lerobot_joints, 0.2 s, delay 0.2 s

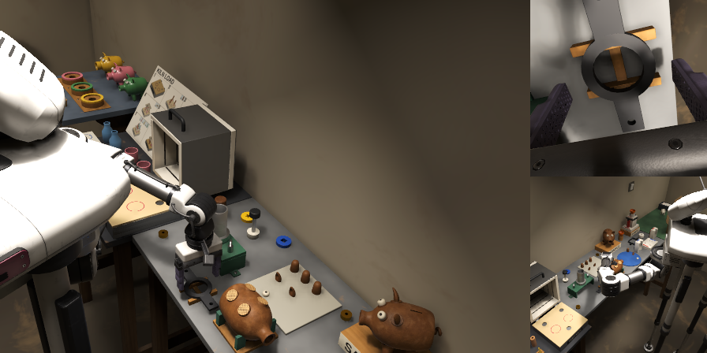R joints -56 97 102 135 -87 -77 34, 573 -59 53, -1 0 -100, -92 38 1, 93. Torso joints 643. Base. Camera -212 -686 1012, 73 42 -53, 54 -83 8
{"j1.pos": -55.8, "j2.pos": 96.9, "j3.pos": 101.5, "j4.pos": 134.6, "j5.pos": -87.2, "j6.pos": -77.1, "j7.pos": 34.0, "grip.pos": 85, "t1.pos": 642.6, "forward.pos": 0.0, "left.pos": 0.0, "turn_left.pos": 0.0}

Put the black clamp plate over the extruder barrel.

{"j1.pos": -54.6, "j2.pos": 95.0, "j3.pos": 105.3, "j4.pos": 134.1, "j5.pos": -82.8, "j6.pos": -76.2, "j7.pos": 32.6, "grip.pos": 85, "t1.pos": 642.7, "forward.pos": 0.0, "left.pos": 0.0, "turn_left.pos": 0.0}
